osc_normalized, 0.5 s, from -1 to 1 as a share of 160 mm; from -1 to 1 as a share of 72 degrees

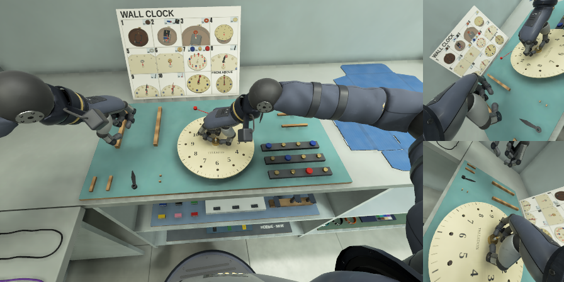R 464 -69 47, -1 0 -100, 44 90 0, 9, tips 16 30 107, 18 63 108, 7 44 64, -10 41 57, -22 41 52. L 455 167 139, 0 0 -100, -88 48 0, 11, tips 17 -29 107, 18 -65 108, 7 -44 74, -10 -41 66, -21 -39 60. Camera 124 -10 518, 59 -8 -80, -13 -99 0

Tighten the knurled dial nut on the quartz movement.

[-0.007, -0.012, -0.003, -0.002, 0.002, -0.706, 1.00, 0.000, 0.000, 0.000, 0.000, 0.000, 0.000, 0.000, 0.006, -0.005, -0.002, 0.013, -0.012, 0.000, 0.000, 0.000, 0.000, 0.001, 0.000, 0.000, 0.000, 0.000, 0.77, 0.000, 0.000, 0.000, 0.000, 0.000, 0.000, 0.000, 0.000, 0.000, 0.000, 0.000, 0.000, 0.000, 0.000, 0.000]
